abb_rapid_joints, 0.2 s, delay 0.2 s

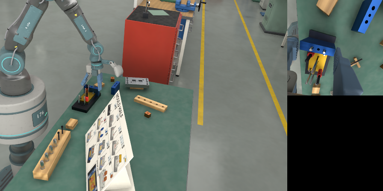R joints -31 24 127 -9 25 131, 417 216 73, 11 -1 -99, 99 -4 11, 90. Torso joints 195. Base. Camera 906 -1093 924, -14 83 -53, 97 23 11
MoveAbsJ [-31.2,23.5,126.7,-8.8,25.0,131.2], vmax, fine, tool0;
g_MoveTo 90.0;
Set_torso [194.5];
Set_base [0.0,0.0,0.0];

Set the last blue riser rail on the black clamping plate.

MoveAbsJ [-33.1,21.0,122.6,-6.1,29.4,113.8], vmax, fine, tool0;
